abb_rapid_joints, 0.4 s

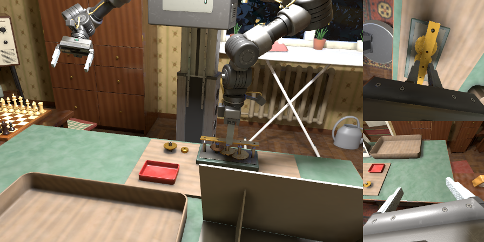R joints -7 53 2 138 -51 -45 -103, 457 -345 257, 78 19 -60, 33 -94 13, 110. L joints 80 35 -114 94 -61 -10 67, 492 278 94, 0 0 -100, 99 15 0, 22. Torso joints 855. Base. Camera 1345 394 539, -86 -29 -42, -33 94 3
T_ROB_R: MoveAbsJ [-6.7,53.3,2.4,137.6,-51.4,-44.9,-103.0], vmax, fine, tool0;
T_ROB_R: g_MoveTo 110.0;
T_ROB_L: MoveAbsJ [79.8,34.8,-113.7,94.2,-60.9,-10.4,67.0], vmax, fine, tool0;
T_ROB_L: g_MoveTo 21.7;
Set_torso [855.0];
Set_base [0.0,0.0,0.0];

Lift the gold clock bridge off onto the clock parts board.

T_ROB_R: MoveAbsJ [-6.7,53.3,2.4,137.5,-51.4,-44.9,-103.0], vmax, fine, tool0;
T_ROB_L: MoveAbsJ [82.0,31.8,-112.7,83.3,-62.6,-3.6,60.5], vmax, fine, tool0;
T_ROB_L: g_MoveTo 11.7;
Set_base [0.2,0.0,0.0];
